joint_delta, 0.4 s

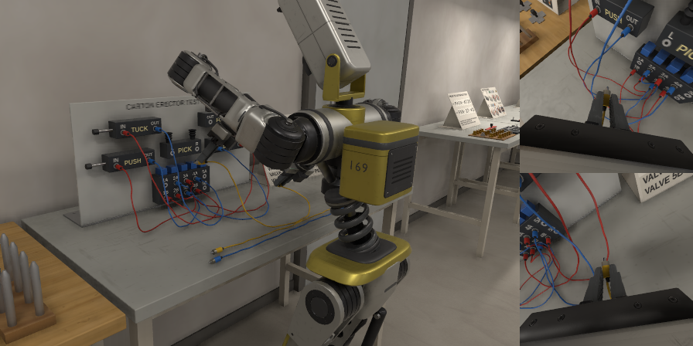R joints 90 59 -121 141 17 -72 118, 407 -195 93, 72 3 -69, -18 -96 -23, 13. L joints 118 9 -116 100 -94 92 -67, 474 91 213, 42 47 -77, 52 -82 -22, 12. Torso joints 443. Base. Camera -539 887 526, 67 -69 -27, -72 -70 2

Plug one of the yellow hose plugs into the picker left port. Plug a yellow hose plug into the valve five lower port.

R504365541433553546481487 L495490469485408444405488 B500500500
